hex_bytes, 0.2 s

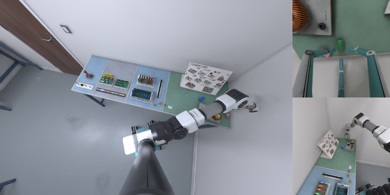R 882 1029 268, 19 98 0, 72 -14 68, 44, tips 0 -29 199, 25 14 200, -24 14 199. Base. Camera 1926, -1 93 36, 100 1 0

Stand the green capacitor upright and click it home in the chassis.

7F17E48617F8806829BFF800800800800800800800800800800800800
